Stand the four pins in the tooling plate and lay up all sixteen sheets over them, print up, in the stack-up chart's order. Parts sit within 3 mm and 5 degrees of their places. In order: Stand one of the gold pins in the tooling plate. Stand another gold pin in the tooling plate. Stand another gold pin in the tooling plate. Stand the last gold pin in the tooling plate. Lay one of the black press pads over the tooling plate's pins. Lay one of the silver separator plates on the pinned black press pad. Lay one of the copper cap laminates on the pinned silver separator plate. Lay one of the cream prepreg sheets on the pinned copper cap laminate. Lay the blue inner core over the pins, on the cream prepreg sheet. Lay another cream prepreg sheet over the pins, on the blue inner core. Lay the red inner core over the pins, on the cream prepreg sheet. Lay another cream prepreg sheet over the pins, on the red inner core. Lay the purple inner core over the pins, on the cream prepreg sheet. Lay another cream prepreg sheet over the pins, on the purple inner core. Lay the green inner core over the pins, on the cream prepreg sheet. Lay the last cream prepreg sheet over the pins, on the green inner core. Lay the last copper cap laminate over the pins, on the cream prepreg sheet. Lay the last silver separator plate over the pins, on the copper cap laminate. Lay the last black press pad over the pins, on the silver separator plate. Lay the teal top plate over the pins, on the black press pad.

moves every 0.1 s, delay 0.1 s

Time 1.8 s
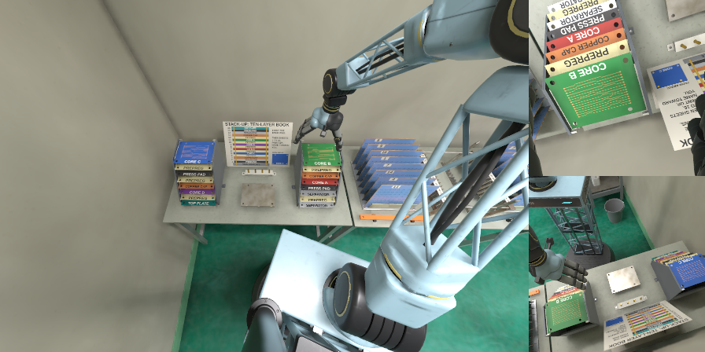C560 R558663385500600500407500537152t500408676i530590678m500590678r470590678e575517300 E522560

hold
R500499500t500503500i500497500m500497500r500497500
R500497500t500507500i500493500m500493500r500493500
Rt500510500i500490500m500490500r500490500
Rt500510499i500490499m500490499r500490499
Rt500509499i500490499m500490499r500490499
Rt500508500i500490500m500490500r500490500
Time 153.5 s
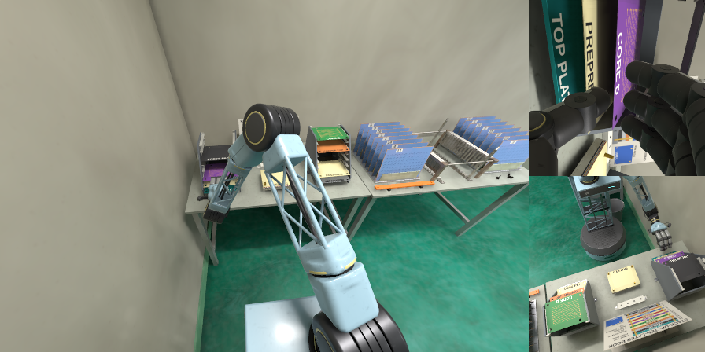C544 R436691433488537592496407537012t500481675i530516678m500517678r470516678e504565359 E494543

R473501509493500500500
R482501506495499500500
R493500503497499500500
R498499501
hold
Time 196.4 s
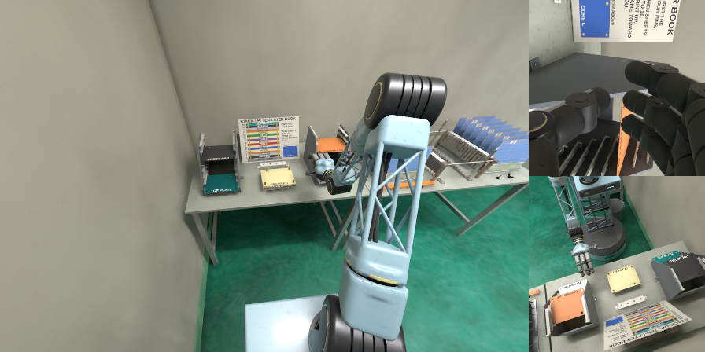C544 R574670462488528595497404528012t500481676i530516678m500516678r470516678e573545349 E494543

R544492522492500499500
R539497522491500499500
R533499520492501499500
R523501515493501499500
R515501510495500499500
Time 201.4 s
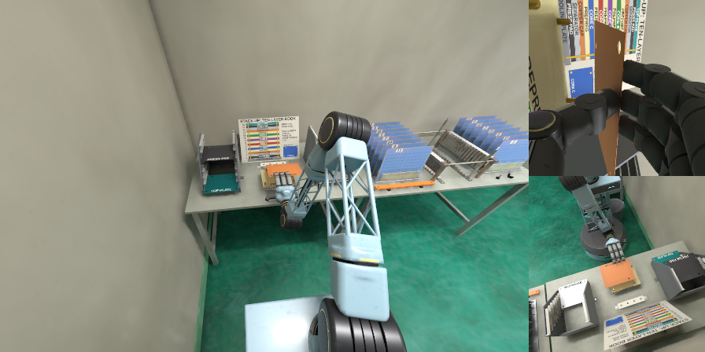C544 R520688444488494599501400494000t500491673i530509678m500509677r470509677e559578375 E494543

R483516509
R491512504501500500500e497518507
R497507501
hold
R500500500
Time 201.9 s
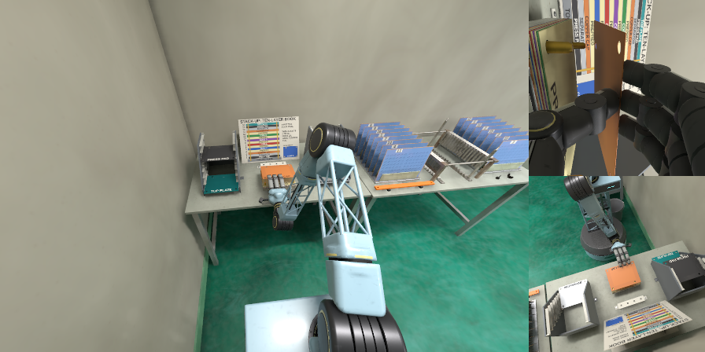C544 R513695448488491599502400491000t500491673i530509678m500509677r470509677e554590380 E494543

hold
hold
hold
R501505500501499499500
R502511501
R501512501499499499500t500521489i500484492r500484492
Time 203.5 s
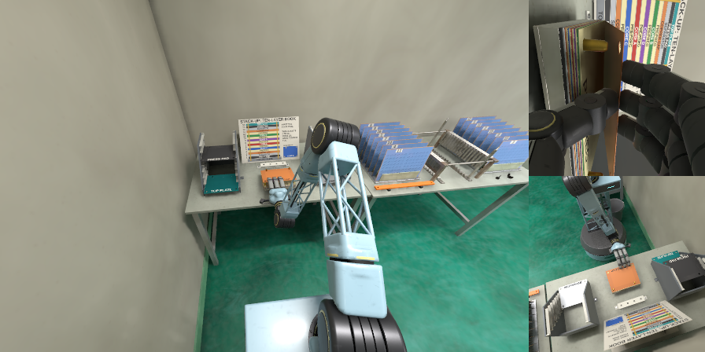C544 R514701448486508599498400508000t500491674i530509677m500509677r470509677e555584378 E494543

R500501499492500498500
R500501499493501498500
R500500499494501499500
R500500500496500500500
hold
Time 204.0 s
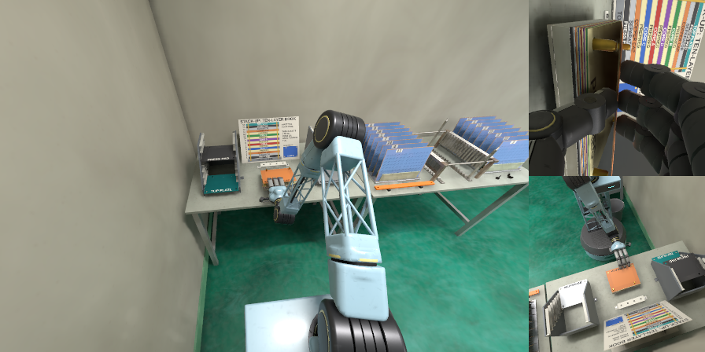C544 R514702447488521597496402520000t500491674i530509677m500509677r470508677e555577375 E494543

hold
Rt500517492i500488495m500487494r500488495
Rt500506497i500496498m500495498r500496498
R500499499t500499500i500501500m500501500r500501500
hold
R500498500i500501500m500501500r500501500
R500498499t500500499m500501500
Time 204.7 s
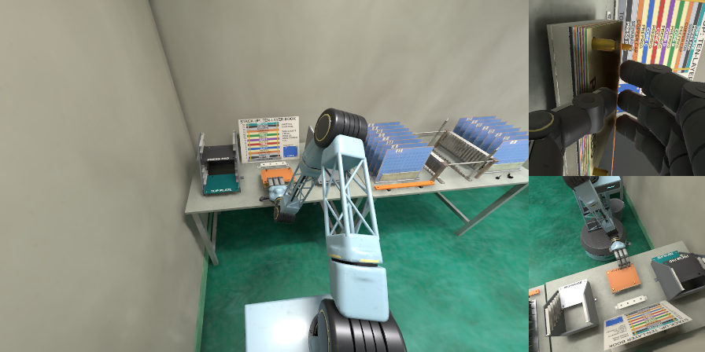C544 R514702447487522597496402522000t500488675i530511678m500510678r470510677e555575374 E494543

R501498496499500500500t500498500i500503500m500503500r500503500
R501499492497500500500t500496499i500504499m500504499r500504499
R502499489t500496500r500503500
R502499487498501500500i500502500m500502500r500502500
R504496483t500498499
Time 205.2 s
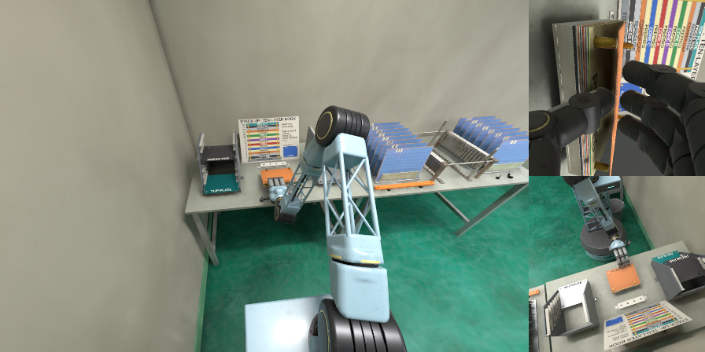C544 R514701444487525596496403524006t500485674i530514677m500514677r470513677e556573373 E494543

R507493479t500499500m500501500r500501500
R519495482t500499501i500501501m500501501r500502501
R532498490501500501500t500498502e524498496
R545502497e533501496
R554503501m500501500r500501500e535501494
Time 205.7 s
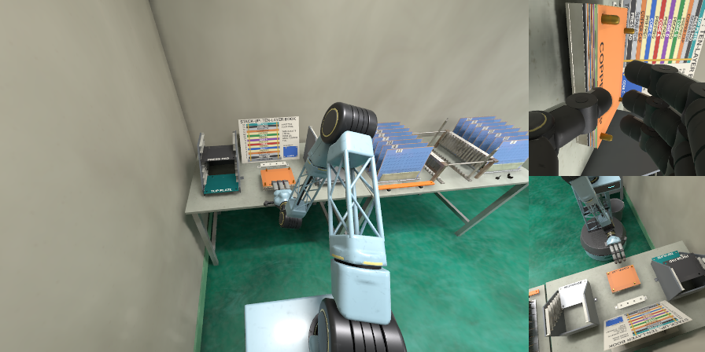C544 R522699436488526596497403525010t500483675i530516678m500516678r470515678e560570371 E494543

R557504502501500500500r500501500e535502494
R557505503
R557505503
R557504503
R557503502499500500500
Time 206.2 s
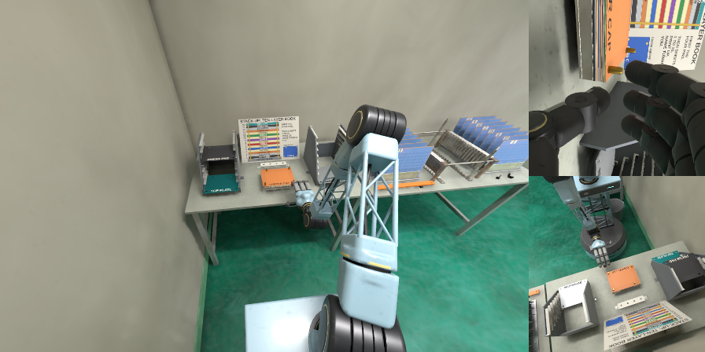C544 R550702437488524596497403524012t500481676i530516678m500517678r470516678e578570367 E494543

R557503502498500500500
R557503503496500500500
R556502504495500499500
R554502507493500499500
R550503510491500499500
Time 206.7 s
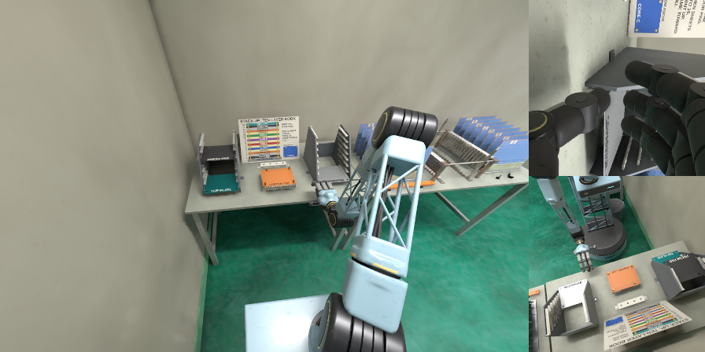C544 R580703439488529595496404528012t500481676i530516678m500517678r470516678e592568361 E494543

R543503515489500499500
R536503517489500498500
R524502515491500498500
R516501510493501499500
R508500505
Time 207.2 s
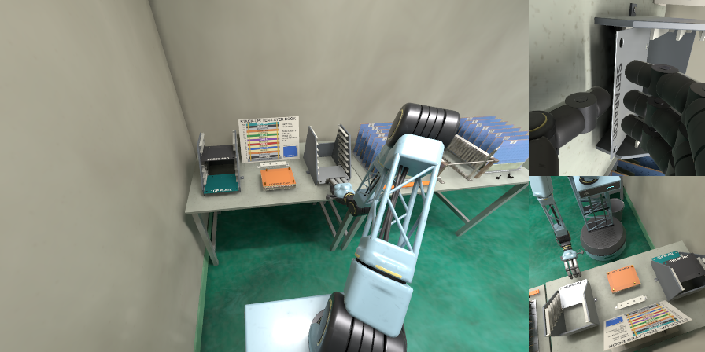C544 R601705446488544589494410543012t500481676i530516678m500517678r470516678e597563355 E494543

hold
hold
hold
hold
hold
R498503507
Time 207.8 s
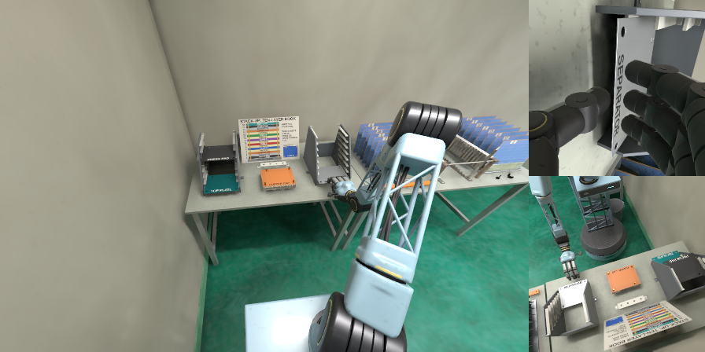C544 R603705447489547588494412547012t500481676i530516678m500517678r470516678e597562355 E494543

R497507514
R497510519
R497510519499500500500
R498508518
R498505518
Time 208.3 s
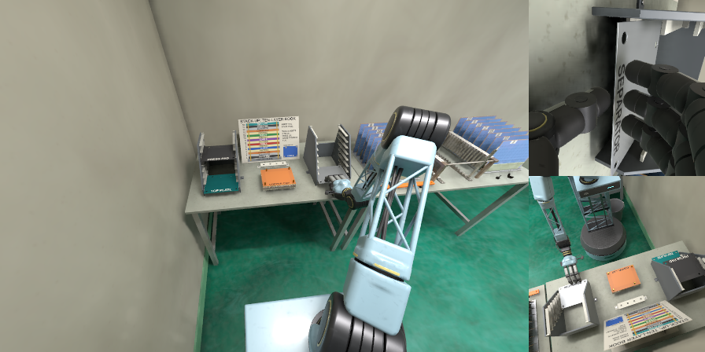C544 R601710456489548587494412547012t500481676i530516678m500517678r470516678e596568359 E494543

R498502516
R498500513t500502500i500498500m500498500r500498500
R498500509t500505500i500495500m500495500r500495500
R499499505t500505500i500495500m500495500
Rt500505500i500494500m500495500r500495500
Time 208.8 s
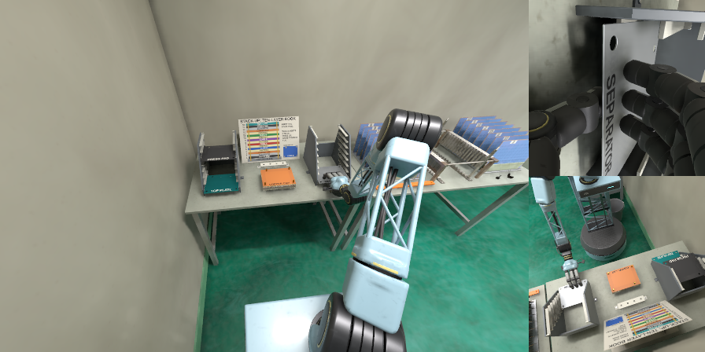C544 R601710462489548587494412547007t500484676i530513678m500514678r470514678e595570361 E494543

Rt500502500i500499500m500495500r500501500
Ri500499500m500499500r500499500
Rt500512494i500493497m500494497r500494497
R500500499t500523488i500487494m500488494r500487495
R501498492503500500500t500530483i500483492m500484492r500484493
R502494483506500500500
R503490476510500501500t500527485i500484493m500485493
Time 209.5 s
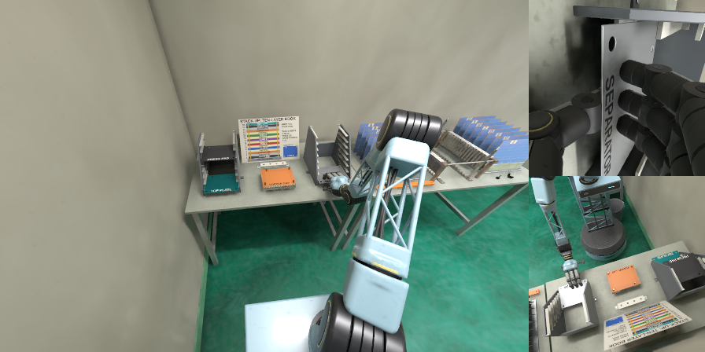C544 R601710461489546588494411545000t500488675i530510678m500510678r470510677e595570360 E494543

R503484472513500502500
R504480468516500502500t500525486m500485493
R505477466517500502500
R505475461517500502500e528506487
R505475456515499502500t500522487m500485493r500485493
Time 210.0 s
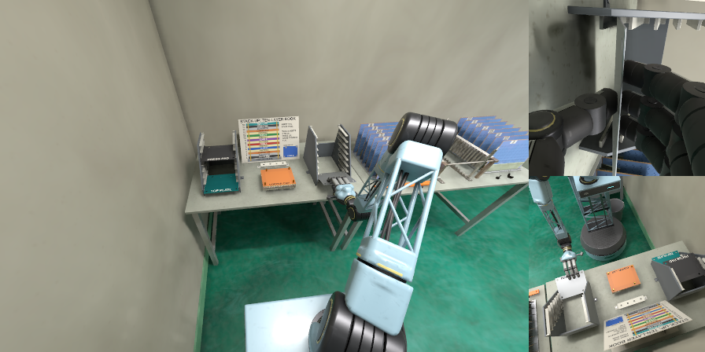C544 R603700445488521597497402521000t500492673i530510677m500510677r470510677e606571355 E494543

R506480454511499501500
R503486459507499501500t500522488i500483492m500484493
R494489469
R483489480503500500500
R468489491
